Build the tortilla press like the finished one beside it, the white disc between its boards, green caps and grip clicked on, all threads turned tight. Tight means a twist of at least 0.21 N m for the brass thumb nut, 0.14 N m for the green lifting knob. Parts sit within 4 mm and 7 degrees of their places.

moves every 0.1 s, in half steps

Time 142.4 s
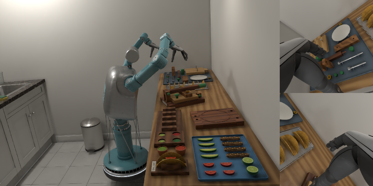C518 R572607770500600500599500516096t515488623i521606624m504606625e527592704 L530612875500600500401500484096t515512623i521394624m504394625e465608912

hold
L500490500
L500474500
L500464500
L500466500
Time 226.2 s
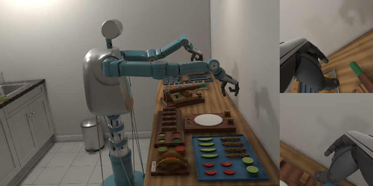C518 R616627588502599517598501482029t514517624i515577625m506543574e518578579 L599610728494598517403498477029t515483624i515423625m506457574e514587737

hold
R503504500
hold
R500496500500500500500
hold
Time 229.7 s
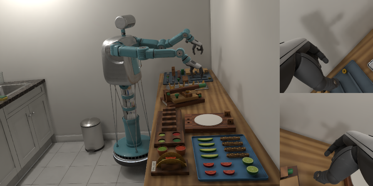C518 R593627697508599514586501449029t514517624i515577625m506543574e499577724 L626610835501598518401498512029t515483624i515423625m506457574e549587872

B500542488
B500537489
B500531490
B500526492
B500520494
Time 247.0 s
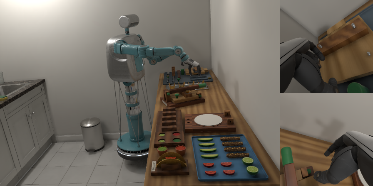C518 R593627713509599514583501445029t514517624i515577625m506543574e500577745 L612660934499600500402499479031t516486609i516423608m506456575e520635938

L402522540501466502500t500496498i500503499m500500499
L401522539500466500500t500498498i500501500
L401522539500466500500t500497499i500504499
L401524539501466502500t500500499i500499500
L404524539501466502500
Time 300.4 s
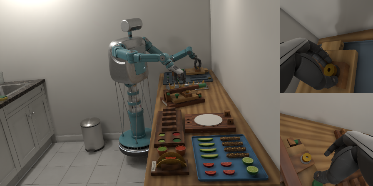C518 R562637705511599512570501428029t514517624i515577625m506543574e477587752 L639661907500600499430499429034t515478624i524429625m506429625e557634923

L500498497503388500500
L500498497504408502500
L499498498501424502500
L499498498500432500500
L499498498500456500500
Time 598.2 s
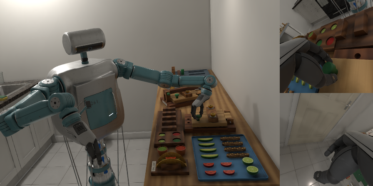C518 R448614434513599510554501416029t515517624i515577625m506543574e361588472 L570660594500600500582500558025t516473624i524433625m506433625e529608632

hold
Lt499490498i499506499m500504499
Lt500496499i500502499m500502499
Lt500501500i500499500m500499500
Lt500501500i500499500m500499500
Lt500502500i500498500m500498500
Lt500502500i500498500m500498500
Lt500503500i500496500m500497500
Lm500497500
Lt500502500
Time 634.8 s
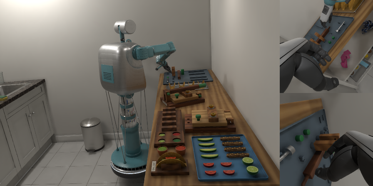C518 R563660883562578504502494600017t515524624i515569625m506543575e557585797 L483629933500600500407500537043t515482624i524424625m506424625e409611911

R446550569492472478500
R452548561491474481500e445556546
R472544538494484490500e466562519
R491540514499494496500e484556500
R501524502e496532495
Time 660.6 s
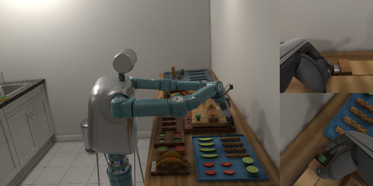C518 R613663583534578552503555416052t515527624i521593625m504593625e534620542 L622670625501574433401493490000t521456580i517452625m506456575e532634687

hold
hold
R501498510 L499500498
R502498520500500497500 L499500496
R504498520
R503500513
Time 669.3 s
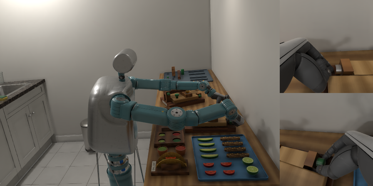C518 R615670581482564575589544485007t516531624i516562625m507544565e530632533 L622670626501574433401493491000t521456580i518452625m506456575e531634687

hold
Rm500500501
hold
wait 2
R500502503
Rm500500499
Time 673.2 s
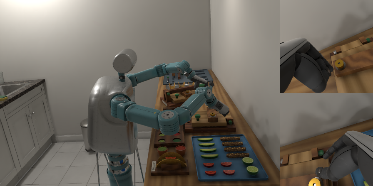C518 R600650580515564576574543449014t515526624i515568626m506543573e519625510 L584640629501597477400500495000t521456580i518452625m506456575e528609705

L397500489538508501500
Rm500501502 L411500490534506502500
L434502491525504502500
L457502493517502501500
L479500497
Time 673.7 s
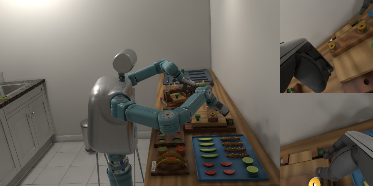C518 R600650580515564576574544449015t515526624i515568626m506544574e519625510 L566640628501600500400501499000t521456580i518452625m506456575e528602701

hold
L500500500
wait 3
L500502497
hold
hold
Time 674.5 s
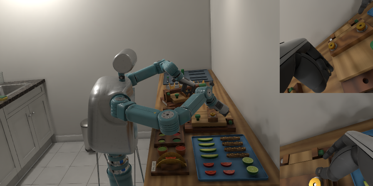C518 R600650580515564576574544449015t515526624i515568626m506544575e519625510 L565640628500600500400500499000t521456580i518452625m506456575e528601700

hold
R500498500 L500496500
R500488500e498496504 L497488500e500502497
R499474498e495486507 L497474500e499502496
R497460500499500498500e492470509 L497460500e495496494
R497450500e492458509 L497452500e493486492
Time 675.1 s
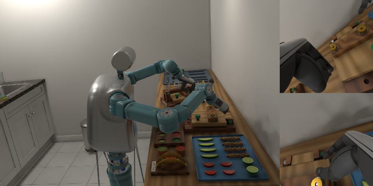C518 R599645580515564576574543449015t515526624i515568626m506544575e518622511 L565635628500600500400500499000t521456580i518452625m506456575e528601699

R498444501e494454511 L500444500502500499500e494482490
R500450500e494458511 L501450502e492480491
R500454500e492458509 L500454500e491476492
R500458500e492458509 L500458500e489474494
R500458500e492456509 L500458500e490472495
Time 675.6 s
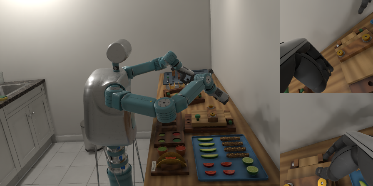C518 R599631580515564576574543449015t515526624i515568626m506544575e516610514 L565621628501600500400501499000t521456580i518452625m506456575e525595697

R500460500e492456507 L500460500e490472495
R500462500e494460508 L500462500e492476494
R501464502e494460508 L502462499e492476494
R501462502e494460508 L502462499e492476494
R500460500e494460508 L500460500e492478491
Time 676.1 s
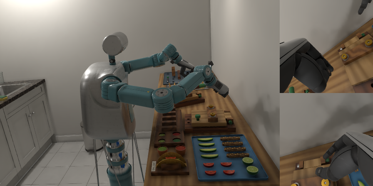C518 R599620580515564576574543449015t515526624i515568626m506544575e515598516 L565611628501600500400501499000t521456580i518452625m506456575e523588695

R502460499e494458508 L501460502e492480491
R503466500e494460508 L503466500e492484491
R503478500e495466507 L502478499e492492491
R502492499501500502500 L502490499e496506490
L503498500498500501500e499512493
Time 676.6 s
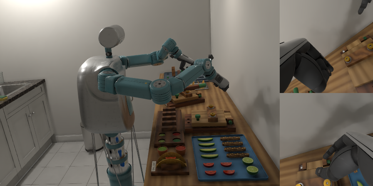C518 R600613580515564576574543449015t515526624i515568626m506544575e513589518 L565603628501600500400501499000t521456580i518452625m506456575e521585692

hold
L500498500500500500500
R498496501 L497498500
hold
B501502501
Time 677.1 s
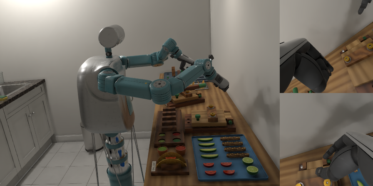C518 R599613580515563576574544449015t515526624i515568626m506544575e513590518 L565603628500600500400500499000t521456580i518452625m506456575e521586692

B503506503
B505511506
B507516509
B510521511
B512526513
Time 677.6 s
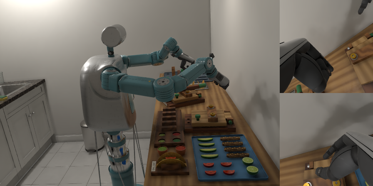C518 R603613591513563576575544451015t515526624i515568626m506544575e519590527 L568603638500600500400500496000t521456580i518452625m506456575e522586701

B513531516
B515535518
B517539520
B519543523
B521547525
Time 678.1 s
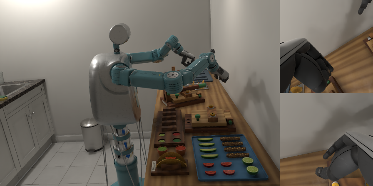C518 R613613624507563577579544457015t515526624i515568626m506544575e534590554 L574603668500600500401500489000t521456580i518452625m506456575e524586728

B522550526
B523553528
B524556529
B525559530
B526561532
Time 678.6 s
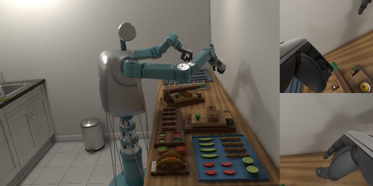C518 R623613675499563577583544466015t515526624i515568626m506544575e552590596 L580603714500600500402500478000t521456580i518452625m506456575e523586768

B527563533
B527564534
B528565534
B528566534
B528567535
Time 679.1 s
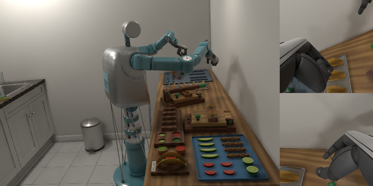C518 R627613736488563576587544477015t515526624i515568626m506544575e567589648 L579603769500600500406500465000t521456580i518452625m506456575e516586815

B528567535
B528566534
B528565534
B527563534
B527562533
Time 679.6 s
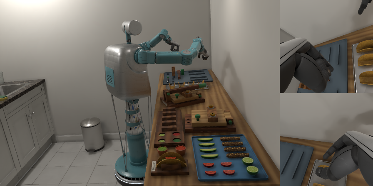C518 R624613798478563574589544489015t515526624i515568626m506544575e575589703 L571603825500600500412500453000t521456580i518452625m506456575e503586861

B526560531
B525558530
B524556529
B523553528
B521549526
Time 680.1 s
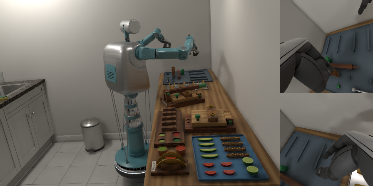C518 R613613851470564571590544499015t515526624i515568626m506544575e577589751 L558603872500600500418500443000t521456580i518452625m506456575e486586900

B520545524
B518541521
B517538519
B515534518
B513529516
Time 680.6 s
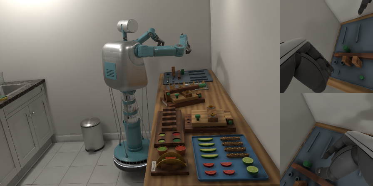C518 R603613888464564568590544506015t515526624i515568626m506544575e574589785 L546603904500600500423500437000t521456580i518452625m506456575e472586926

B511524513
B509519510
B506515508
B504510505
B502505502
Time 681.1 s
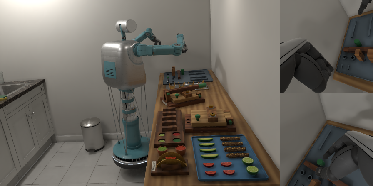C518 R597613904462564567589544510015t515526624i515568626m506544575e572589800 L539603918500600500425500434000t521456580i518452625m506456575e464586937

hold
hold
hold
hold
hold
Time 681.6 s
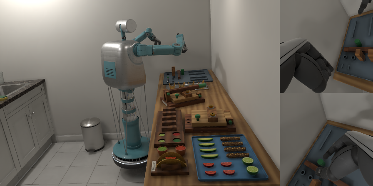C518 R597613904462563567589544510015t515526624i515568626m506544575e572589801 L539603918500600500425500434000t521456580i518452625m506456575e464586937

hold
hold
Lt500500503i499496501
Lt499503520i498481504
Lt496521539i497460503
Lt495544540i498449499
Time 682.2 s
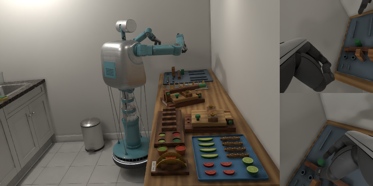C518 R597613904462563567589544510015t515526624i515568626m506544575e572590801 L539603918500600500425500434007t519464609i515428629m506456575e464586937

Lt495553524i499458496
Lt498535507
Lt499519498
Lt500507498
hold
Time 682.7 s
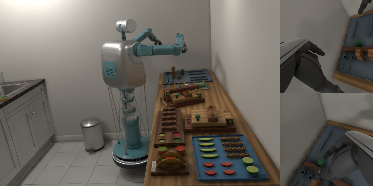C518 R597613904462563567589544510015t515526624i515568626m506544575e572590801 L539603918500600500425500434070t516511623i515395623m506456575e464586937

hold
hold
L512516495500508500500t499493501i500508502
L526534490500520500500t499487501i500514502
L543552486500530500500t499484501i500517501
L554562482500538500500t500486500i500513500
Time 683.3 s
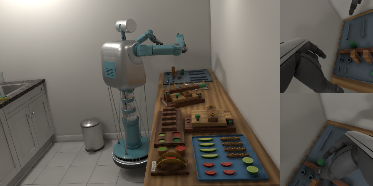C518 R596613904462563567589544510015t515526624i515568626m506544575e572589801 L544610916500600500417500444053t515500624i515408625m506456575e465589936

L558572478500542500500t500487500i500512500
L561574478502544499500t500496500i500504500
L564576479500544497500t501491500i501509500m500500498
L564576479499544498500t500495500i500504500m501500500
L562578477499544498500t500496500m501500500
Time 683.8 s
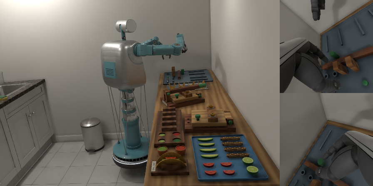C518 R597613904462563567589544510015t515526624i515568626m506544575e572589801 L560629911499600500402499480033t515487624i515421625m506456573e470598930

L562576477500544497500t500498500i500503500m500500501
L557572480502540499500t501493499i501510499m500500498
L546568483502534499500t500499500i500502500m499500500e536502456
L529556491499520498500t500501500i500497500e522496473
L511540498m500500501e509498489
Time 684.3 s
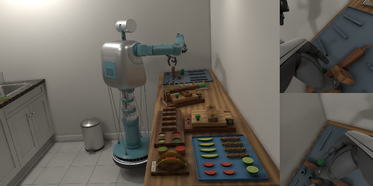C518 R597613904462563567589544510015t515526624i515568626m506544575e572590801 L573647906499600500401499512028t515483624i515425625m506456574e478601919

L503522500e502500499
L500506500502500499500
L500500500
hold
L500502500
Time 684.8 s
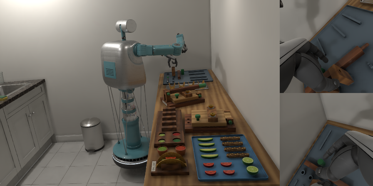C518 R597613904462563567589544510015t515526624i515568626m506544575e572590801 L574650906500600500401500512031t515485624i515421625m506456574e478601919

L500516500
L500530500498502501500e502502496
L500536500e502496496
L500530503e502496499
L501518502
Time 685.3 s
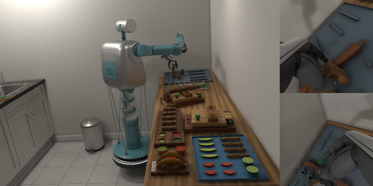C518 R597613904462563567589544510015t515526624i515568626m506544575e572590801 L574657906499600500401500513031t515485624i515421625m506456574e479601918

L500506500
hold
hold
Lt500497500i500502500
Lt500495500i500505500
Lt500495500
